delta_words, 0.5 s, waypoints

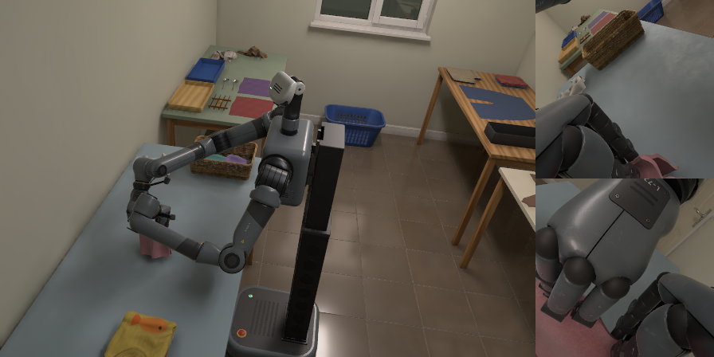R -388 1147 1284, 1 100 1, -19 2 -98, 0, tips 16 35 124, 24 51 125, 6 50 126, -13 47 121. L -301 1145 1265, 0 100 1, -11 1 -99, 1, tips 17 -33 124, 24 -50 125, 6 -51 126, -13 -49 121. Base. Camera 2098, 5 57 82, 100 -9 0

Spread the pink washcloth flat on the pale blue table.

R left 4 up 12 near 13 tipaway 0t504530487i499483492m500488494r500500500 L left 1 up 10 near 13 tipaway 0 close 1t504469487i498519491m500511494r501501500 B500500500
